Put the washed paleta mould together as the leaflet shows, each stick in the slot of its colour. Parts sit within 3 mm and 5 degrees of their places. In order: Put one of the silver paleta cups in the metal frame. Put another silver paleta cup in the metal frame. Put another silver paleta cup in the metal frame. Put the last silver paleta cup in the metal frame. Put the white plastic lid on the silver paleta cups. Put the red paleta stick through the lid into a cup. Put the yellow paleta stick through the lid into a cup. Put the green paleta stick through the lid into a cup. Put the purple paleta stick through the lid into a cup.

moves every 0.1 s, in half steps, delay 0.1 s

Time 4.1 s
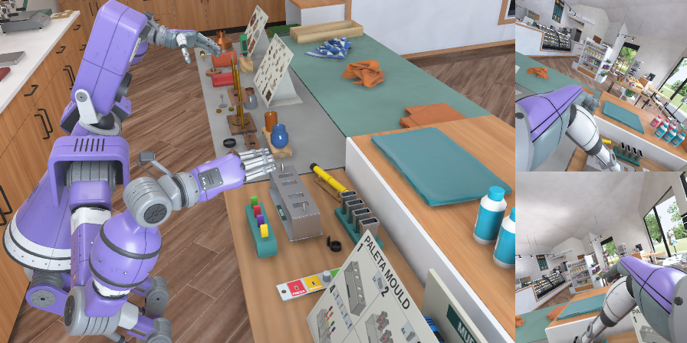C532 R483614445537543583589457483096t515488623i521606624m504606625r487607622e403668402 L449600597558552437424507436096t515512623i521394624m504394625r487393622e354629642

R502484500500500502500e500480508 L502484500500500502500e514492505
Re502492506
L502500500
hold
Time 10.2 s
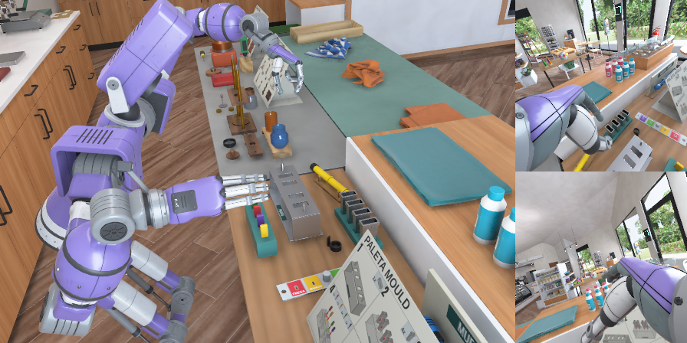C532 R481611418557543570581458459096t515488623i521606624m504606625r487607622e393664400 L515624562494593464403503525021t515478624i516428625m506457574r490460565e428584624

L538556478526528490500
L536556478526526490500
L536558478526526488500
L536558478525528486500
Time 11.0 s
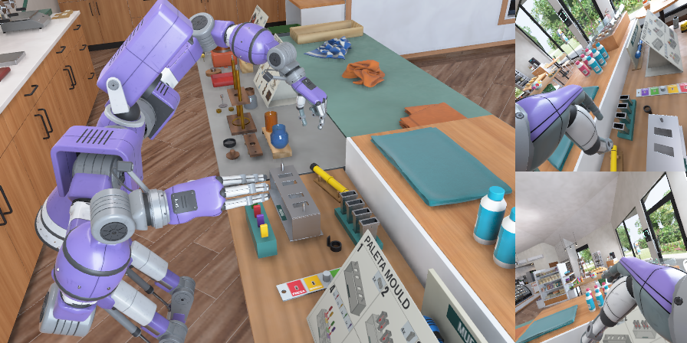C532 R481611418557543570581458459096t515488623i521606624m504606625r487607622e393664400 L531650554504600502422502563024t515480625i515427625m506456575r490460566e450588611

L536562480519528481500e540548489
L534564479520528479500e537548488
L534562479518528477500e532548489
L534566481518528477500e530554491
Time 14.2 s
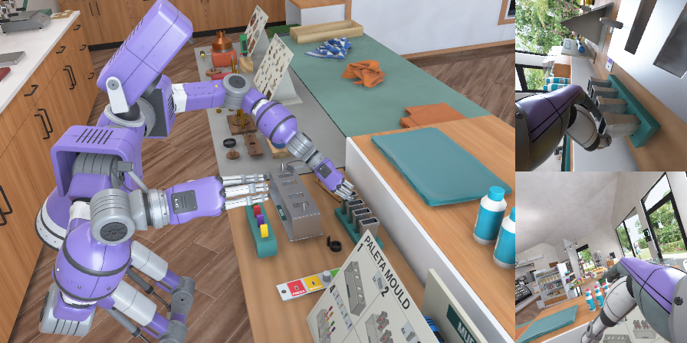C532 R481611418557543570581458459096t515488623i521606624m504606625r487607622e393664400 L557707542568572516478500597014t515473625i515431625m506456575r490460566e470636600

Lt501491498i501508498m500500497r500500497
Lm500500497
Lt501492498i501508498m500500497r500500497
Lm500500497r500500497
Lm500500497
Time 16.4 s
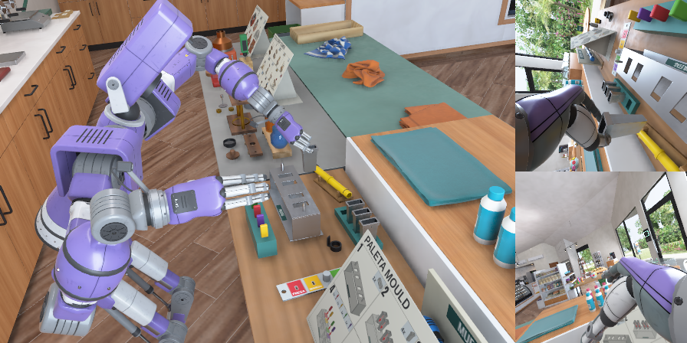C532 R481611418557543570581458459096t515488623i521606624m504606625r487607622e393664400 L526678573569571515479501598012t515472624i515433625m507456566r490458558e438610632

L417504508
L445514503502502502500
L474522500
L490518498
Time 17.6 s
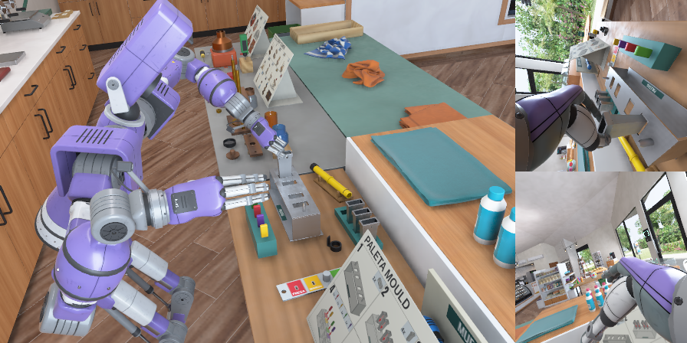C532 R481611418557543570581458459096t515488623i521606624m504606625r487607622e393664400 L507684576568573512479503598012t515472624i515433625m507456566r490458558e422620640

L500558498
L500556500
L498550500
L498538500
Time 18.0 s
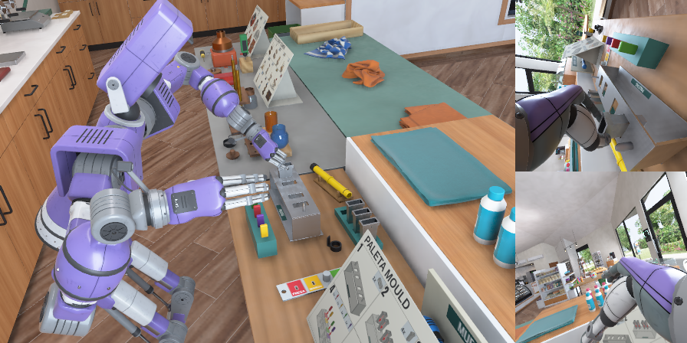C532 R481611418557543570581458459096t515488623i521606624m504606625r487607622e393664400 L508697576567573512479503598012t515472624i515433625m507456566r490458558e425626640

L500526500t500495499i500505499
L502514500t500498500i500502500
Lt500501500i500499500
L500500500t500501500i500499500
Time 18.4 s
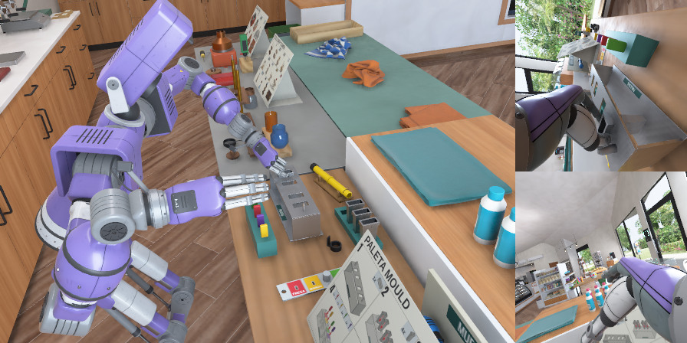C532 R481611418557543570581458459096t515488623i521606624m504606625r487607622e393664400 L508703576567573512479503598013t515472624i515432625m507456566r490458558e426630639

Lt500502500i500498500
Lt500503500i500498500
hold
Li501500500
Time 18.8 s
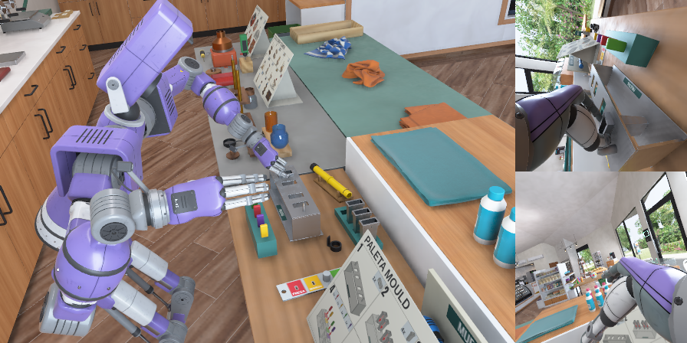C532 R481611418557543570581458459096t515488623i521606624m504606625r487607622e393664400 L508703576568573512479503598015t515473624i515430625m507456566r490458558e426630639

Lt499504500i500502500
hold
hold
L500478502t499505501
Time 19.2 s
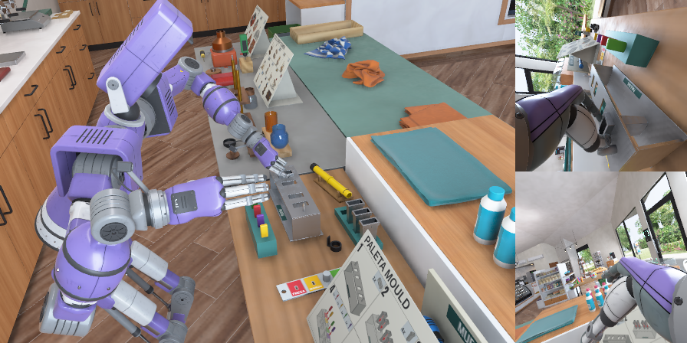C532 R481611418557543570581458459096t515488623i521606624m504606625r487607622e393664400 L508703576568573512479503598014t516473624i515431625m507456566r490458558e426630639

L500452502
L500426502
Re500502500 L500412502e473458506
Re500502500 L495406505502502500500i500499500m500500504r500501503e462472508
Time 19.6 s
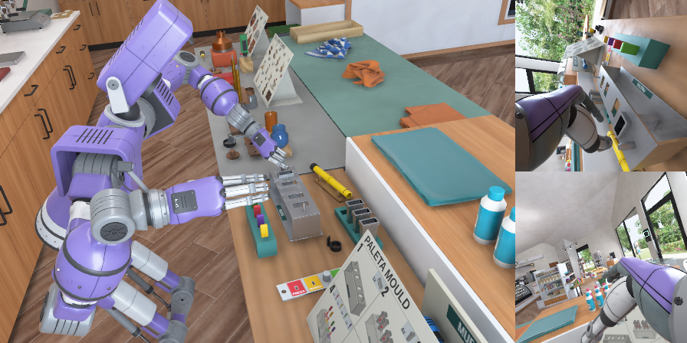C532 R481611418557543570581458459096t515488623i521606624m504606625r487607622e393664400 L507692576568573512479504598019t515477625i515431625m507456566r490458558e424624640

L490408509502504502500t500500499m500500506r500501505e454492508
L482406511501508504500i500498500m500500503r500502506e445528513
L469404517501514504500m500500502e439568510
L453414525501520506500m500500502r500501503e447598503
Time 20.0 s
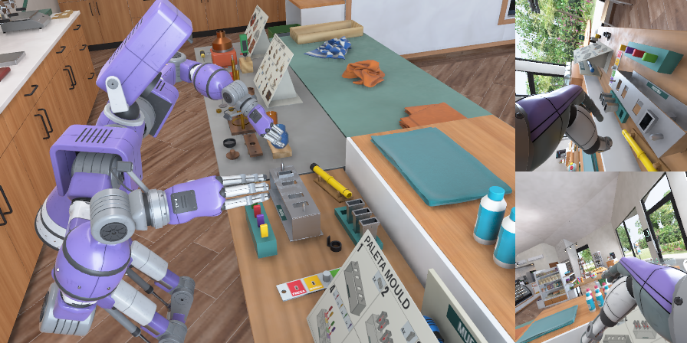C532 R481611418557543570581458459096t515488623i521606624m504606625r487607622e393664400 L504672578567574510483502599019t515477624i515430625m507456570r490459564e414624642

L437428536501526506500
L433450537503526507500m500500502
L443478535503518507500m500500502
L465492525501508504500
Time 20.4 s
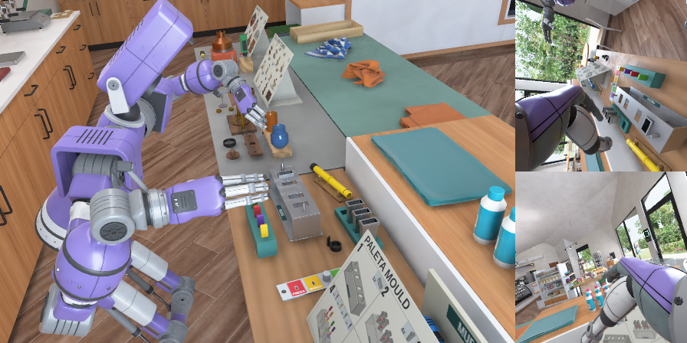C532 R481611418557543570581458459096t515488623i521606624m504606625r487607622e393664400 L492658585565576499501501600020t515477624i515429625m507457572r490460566e404645641

L486500512502502502500m500500502
hold
hold
L500500502
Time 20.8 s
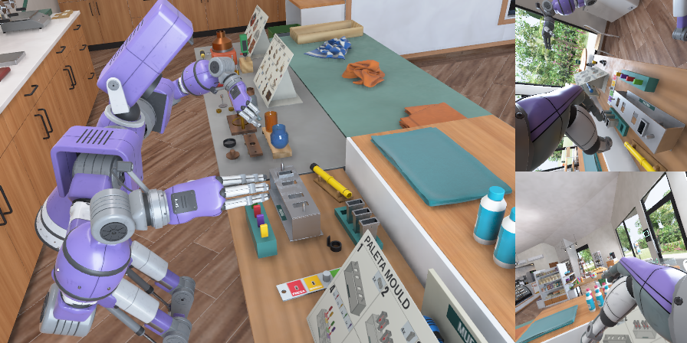C532 R481611418557543570581458459096t515488623i521606624m504606625r487607622e393664400 L488658587564576498503500600020t515477624i515429625m507457574r490460566e402650640

hold
B499499503
B497496514
B493491530
B490486545
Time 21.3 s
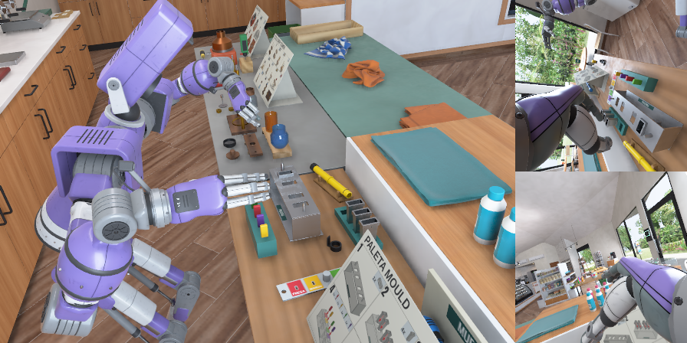C532 R482611420556543571582458461096t515488623i521606624m504606625r487607622e395664399 L487658588564577499502500600020t515477624i515429625m507457574r490460566e399650640

B488483556
B486480566
B485479570
B485478570
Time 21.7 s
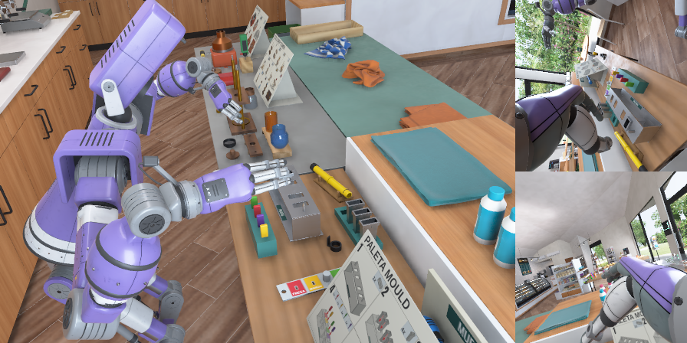C532 R492611430544543579587458474096t515488623i521606624m504606625r487607622e408664396 L469658597564577509486500599020t515477624i515429625m507457574r490460566e374650634

B487480564
B489483556
B492488541
B494492527
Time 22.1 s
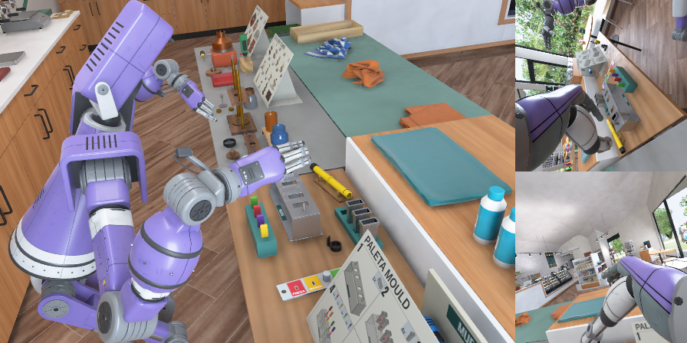C532 R501611443528543586590458491096t515488623i521606624m504606625r487607622e426664395 L446658603561576522467500594020t515477624i515429625m507457574r490460566e346650622

L501502503 B497497511
hold
hold
hold
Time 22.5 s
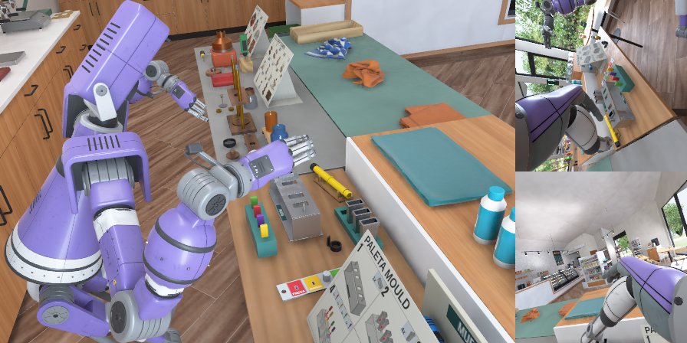C532 R502611448524543587591458496096t515488623i521606624m504606625r487607622e430664395 L440658604560576524462500593020t515477624i515429625m507457574r490460566e339650618

hold
hold
E492498
E468492
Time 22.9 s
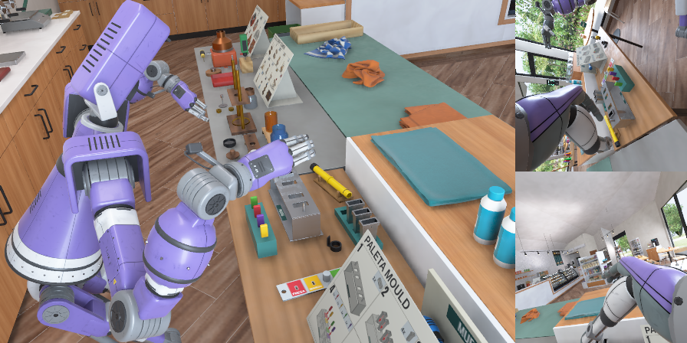C532 R503611448524543587591458496096t515488623i521606624m504606625r487607622e430664395 L441658605559577524462500593020t515477624i515429625m507457574r490460566e340650618

E436485
E408478
E400476
E413479
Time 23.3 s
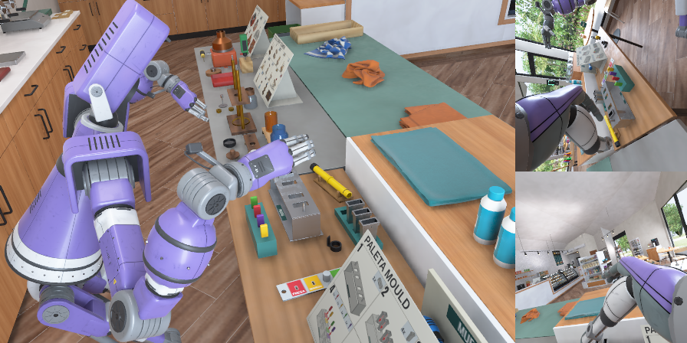C532 R503611448524543587591458496096t515488623i521606624m504606625r487607622e430664395 L441658605559577524462500593020t515477624i515429625m507457574r490460566e339650618

E443487
hold
hold
hold
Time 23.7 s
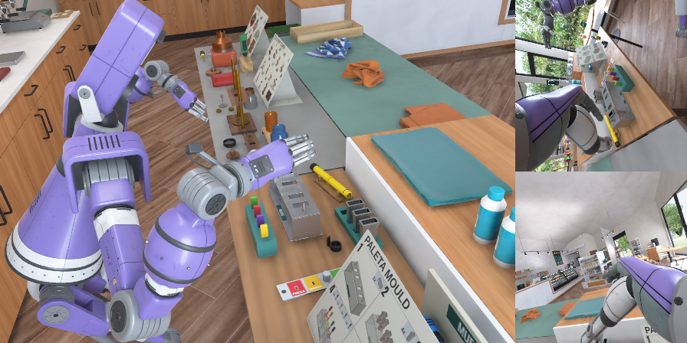C532 R503611448524543587591458496096t515488623i521606624m504606625r487607622e430664395 L441658605559577524462500593020t515477624i515429625m507457574r490460566e339650618

hold
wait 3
Ri499500500m500493500r500499500
Ri497500500m500467494r500480501
Ri495500500m501445473r501448487
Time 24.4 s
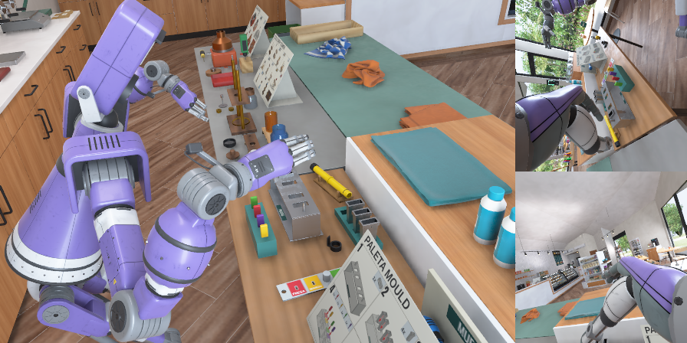C532 R503611448524543587591458496096t515488623i521606624m504605625r487606622e430664395 L441658605559577524462500593020t515477624i515429625m507457574r490460566e339650618

Ri495500500m502449457r502437457
Rm502472461r502458447
Rm501491478r502486461
Rm500497492r501499486
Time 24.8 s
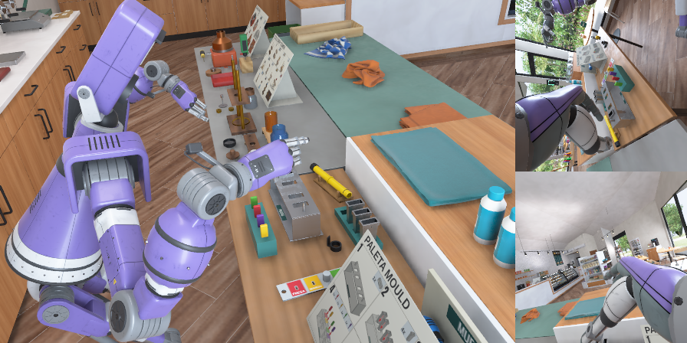C532 R503611448524543587591458496072t515488623i515605624m506544582r489540576e430664395 L441658605559577524462500593020t515477624i515429625m507457574r490460566e339650618

Rm500500494r500500495
hold
hold
hold
hold
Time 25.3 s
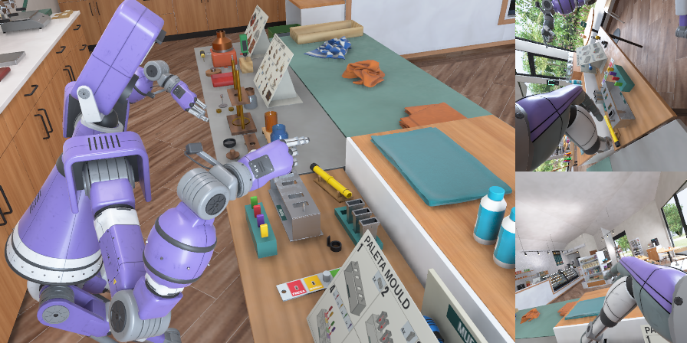C532 R503611448524543587591458496072t515488623i515605624m506544574r490540567e430664395 L441658605559577524462500593020t515477624i515429625m507457574r490460566e339650618

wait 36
R506506506510496505500t500502501i500494502
R511512513523492511500t500507502i500487502
R519516519535490516500t500512501i500484501
R523518525543488521500t500513501i500488500
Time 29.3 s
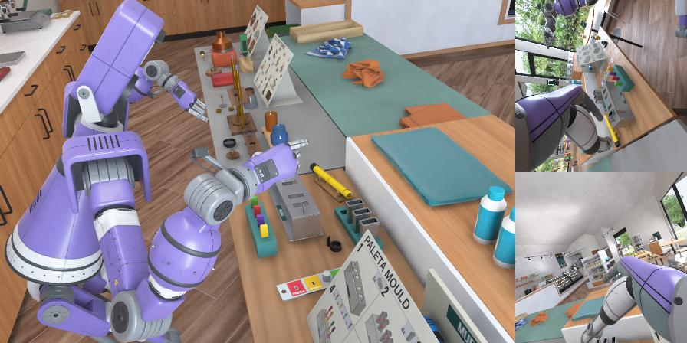C532 R504612450518534592593463495063t515492624i515595626m506544574r490540567e430666396 L441658605559577524462500593020t515477624i515429625m507457574r490460566e339650618

R526520528551486523500i500491500
R526518528555484525500i500489500
R529518526554484527500i500489500
R529516526554486527500t500502498i500490500
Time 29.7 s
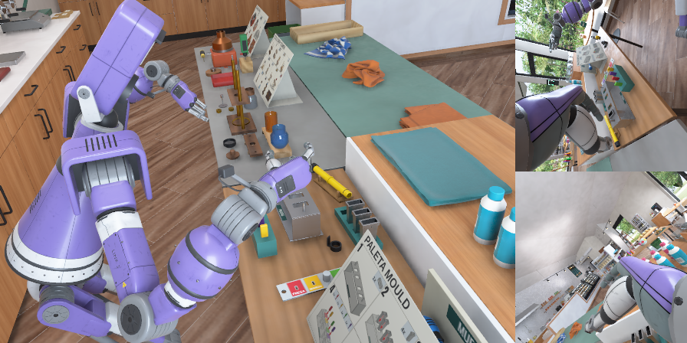C532 R508614455506504600598480495044t515504626i515583626m506544574r490540567e431673401 L441658605559577524462500593020t515477624i515429625m507457574r490460566e339650618

R529514524554488527500t500507499i500495500
R531514520556488529500t500510500
R535514518556488529500t500511500
R535514516554488529500t499500500i500498500
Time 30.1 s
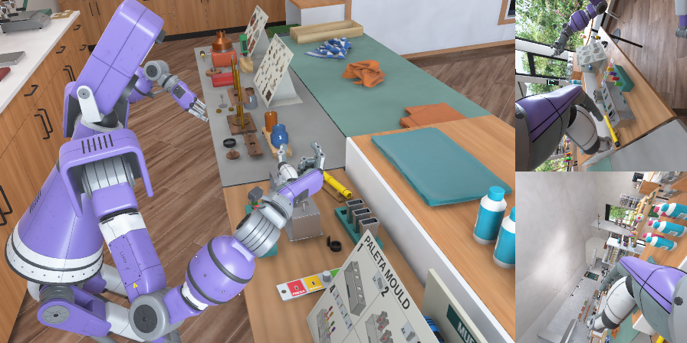C532 R515616460499459591600504503033t515511625i515575626m506544574r490540567e433682410 L441658605559577524462500593020t515477624i515429625m507457574r490460566e339650618

R537518514552490531500t500509499i501488498m500500499r500500498
R539520512550490533500t500501500i500499500m500500501r500500499
R541522510552492533500t500505500m500500501
R543526511552492535500t500502500
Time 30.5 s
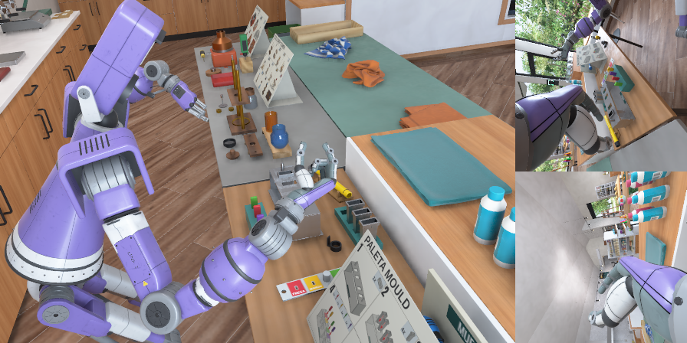C532 R524619463506427568596524517024t515517624i516570625m506544574r490540565e434688419 L441658605559577524462500593020t515477624i515429625m507457574r490460566e339650618

R547530513550492537500
R549534513548494539500
R551540513546496541500
R553546515548494543500
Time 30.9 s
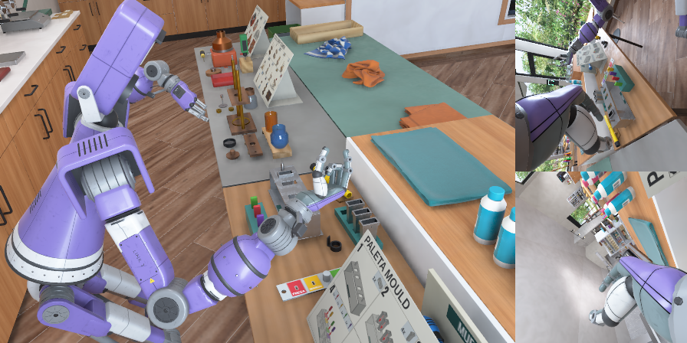C532 R535625464526411538585540534024t515519624i515573626m506544575r490540566e436691425 L441658605559577524462500593020t515477624i515429625m507457574r490460566e339650618

R553550515546494543500
R553556519543496547500
R551564521539498548500e537442452
R551570521537498550500
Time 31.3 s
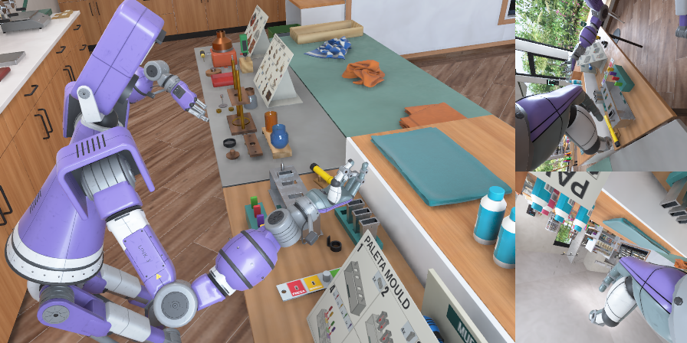C532 R548636467554416510569550552024t515519624i515573626m506544575r490540566e440685419 L441658605559577524462500593020t515477624i515429625m507457574r490460566e339650618

R549574525537498552500
R545576527535498554500
R540576530533498556500
R536576532531498558500
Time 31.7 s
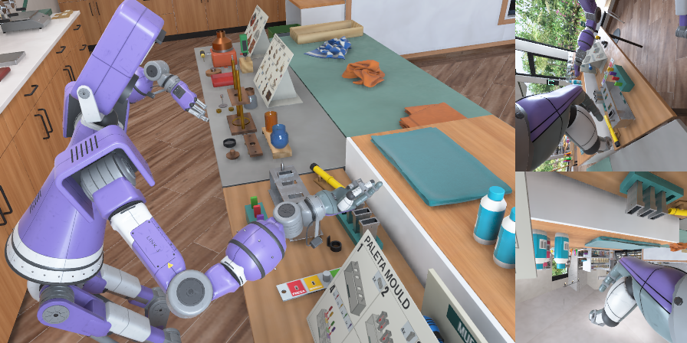C532 R559653472581442491548556568024t515519624i515573626m506544575r490540566e449676416 L441658605559577524462500593020t515477624i515429625m507457574r490460566e339650618

R530576534529498560500
R526574536527496560500
R520568537527496560500
R514562537527498560500
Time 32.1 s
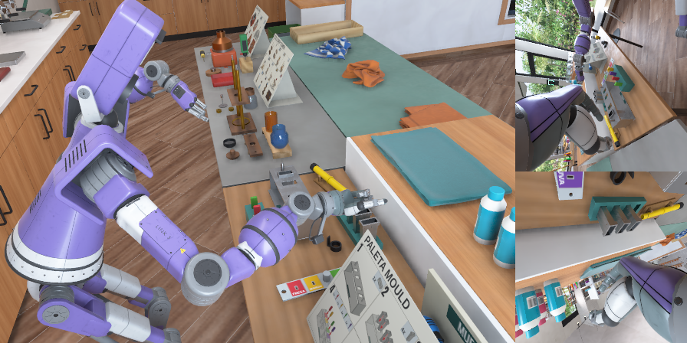C532 R566671479597483484522555580024t515519624i515573626m506544575r490540566e458668418 L441658605559577524462500593020t515477624i515429625m507457574r490460566e339650618

R508554539529496560500
R506548542529494560500
R501536544529494558500e534478536
R497528550533492556500
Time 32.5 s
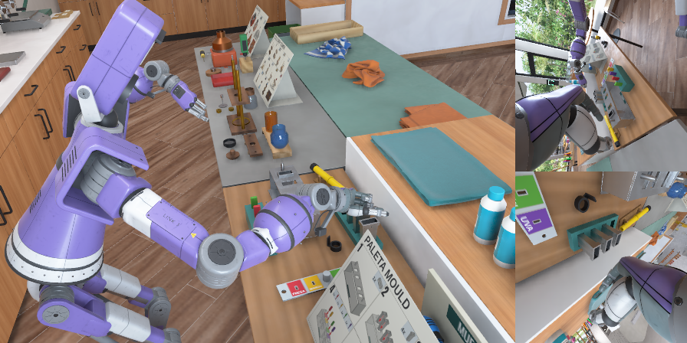C532 R568684487595529488499543590024t515519624i515573626m506544575r490540566e467660423 L441658605559577524462500593020t515477624i515429625m507457574r490460566e339650618

R493520554535490554500
R493516556535490550500
R493520554533492544500
R493530546528494534500
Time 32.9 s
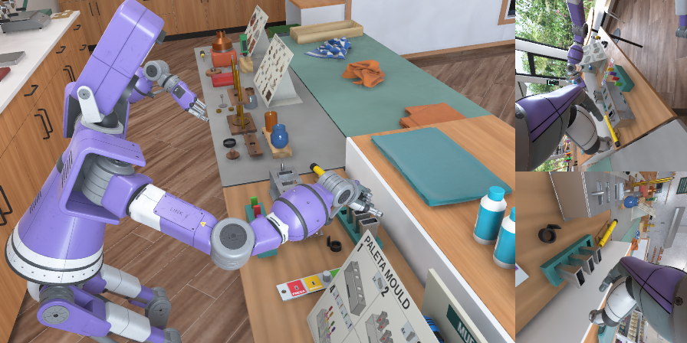C532 R566690499577563505481515597024t515519624i515573626m506544575r490540566e473658434 L441658605559577524462500593020t515477624i515429625m507457574r490460566e340650618

R496536530519496521500
R497540516509498511500
R498526506
hold
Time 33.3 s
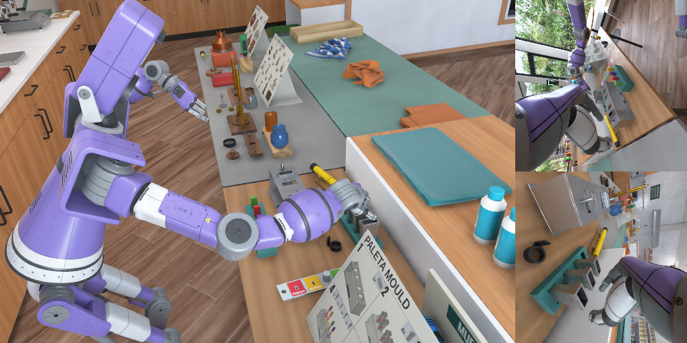C532 R565698506568572515477500597024t515519624i515573626m506544575r490540566e475660442 L441658605559577524462500593020t515477624i515429625m507457574r490460566e340650618

hold
R498512500500500500500
R498526500
R498530502
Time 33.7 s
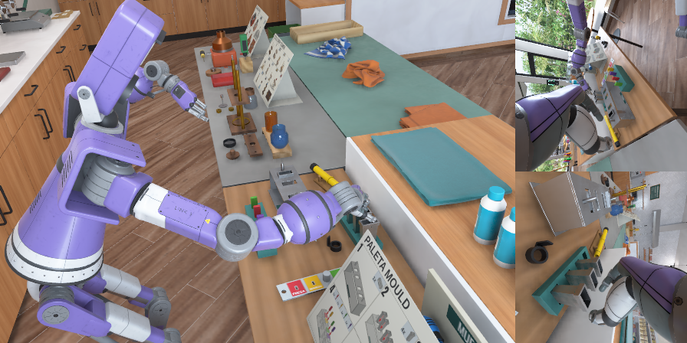C532 R565700506568572515477500597024t515519624i515573626m506544575r490540566e474661443 L441658605560577524462500593020t515477624i515429625m507457574r490460566e340650618

R500528500
R500526500
R500524500
hold
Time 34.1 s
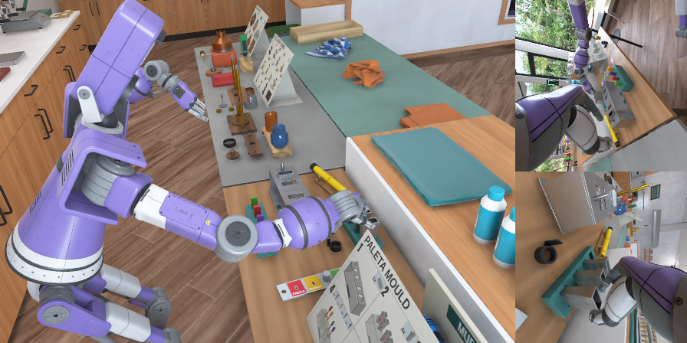C532 R564706506568572516477500597024t515519624i515573626m506544575r490540566e474664444 L441658605559577524462500593020t515477624i515429625m507457574r490460566e340650618

R500504500
hold
Rt500505500i500494500
hold
